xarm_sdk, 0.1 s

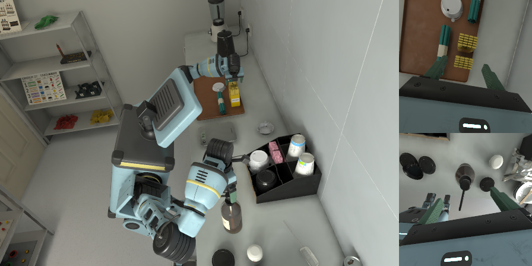R 377 -280 308, 0 -1 -100, 35 -94 1, 110. L 537 568 192, 1 43 -90, 100 -1 0, 82. Base. Camera 368 -860 1165, -6 72 -69, 99 -7 -15
right.set_servo_cartesian([376.6, -280.1, 308.4, 179.5, 0.2, 20.4])
right.set_gripper_position(847)
left.set_servo_cartesian([536.5, 567.5, 192.1, 179.8, -25.4, 89.4])
left.set_gripper_position(630)
base.move(0.0, 0.0, 0.0)

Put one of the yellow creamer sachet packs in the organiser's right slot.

left.set_servo_cartesian([536.5, 566.6, 180.1, 179.9, -25.4, 89.2])
left.set_gripper_position(607)
base.move(-0.1, 0.1, 0.0)
